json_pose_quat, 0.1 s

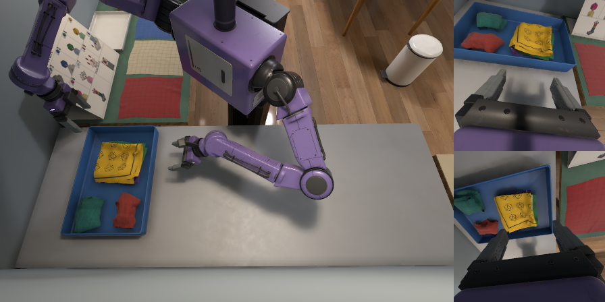R 523 -266 1041, -5 14 -99, -76 -65 -5, 92. L 386 31 912, 51 -63 -59, -78 -63 0, 92. Base. Camera 519 434 1757, -30 -29 -91, -67 75 -1
{"right": {"position": [0.523, -0.266, 1.041], "rotation": [0.054, -0.907, 0.414, 0.054], "gripper": 0.092}, "left": {"position": [0.386, 0.031, 0.912], "rotation": [0.194, 0.804, -0.384, 0.409], "gripper": 0.092}, "base": [0.000, 0.000, 0.000]}

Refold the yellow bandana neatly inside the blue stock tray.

{"done": true}
